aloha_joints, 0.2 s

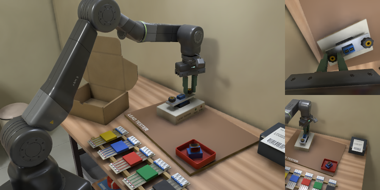R joints 18 49 53 0 78 110, 644 -260 99, 0 0 -100, -79 61 0, 25. Torso joints 343. Camera -302 -662 573, 75 50 -43, 54 -84 -5
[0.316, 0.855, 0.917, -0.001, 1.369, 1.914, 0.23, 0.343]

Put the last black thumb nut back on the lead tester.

[0.316, 0.856, 0.916, 0.000, 1.369, 2.228, 0.36, 0.343]
